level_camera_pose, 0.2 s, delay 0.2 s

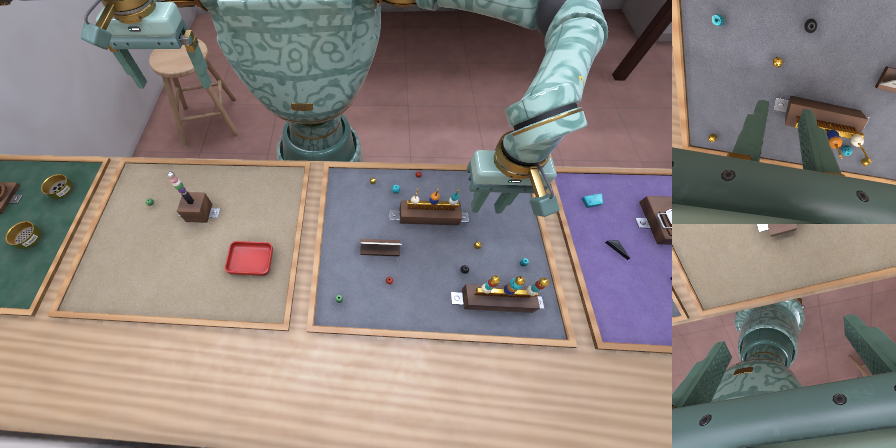R -311 399 528, 0 100 0, -100 0 6, 110. L 244 534 332, 0 100 1, -100 0 7, 30. Base. Camera 657, -4 87 49, 100 5 0
R422600382500600500400500506110 L561634333500600501400500507030 B500500500

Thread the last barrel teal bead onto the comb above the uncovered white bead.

L578645322500600501400500507030
